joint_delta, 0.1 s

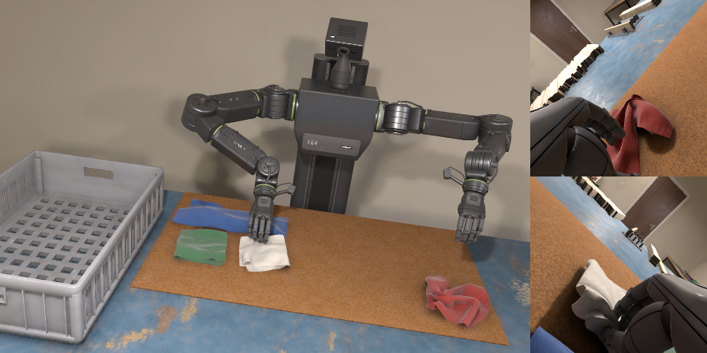R joints 94 50 -115 117 25 -58 92, 558 -165 25, 26 1 -97, 96 5 26, 7, tips 14 34 102, 18 55 104, 4 50 106, -11 52 102, -25 54 93. L joints 114 73 -115 103 82 -46 22, 559 352 127, 8 -3 -100, -98 20 -9, 41, tips 13 -13 104, 18 -66 106, 3 -66 105, -11 -66 102, -23 -67 92. Torso joints 619. Base. Camera 1856 -92 807, -91 -6 -41, -11 99 10

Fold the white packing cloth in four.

R505503494508499498504534t498478502i500510501m500515499r500514500l501513499 L499500500500499501500499t500500500i500500500m500500500r500500500l499500500
